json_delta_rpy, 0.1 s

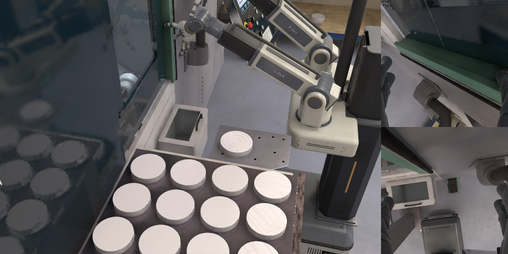R 638 -168 1221, 36 0 -93, -9 -100 -3, 126, tips 0 -75 146, 12 74 147, -12 74 147. L 705 -7 1131, 62 -40 -67, 57 -35 74, 126, tips 0 76 145, 12 -74 147, -12 -74 147. Camera 186 1605 2043, 21 -73 -65, -97 -26 -2

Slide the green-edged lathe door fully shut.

{"right": {"position": {"x": 0.0, "y": 0.3, "z": 0.0}}, "left": {"position": {"x": -0.1, "y": -0.2, "z": -0.4}, "rotation": {"roll": -0.1, "pitch": 0.1, "yaw": -0.4}}}
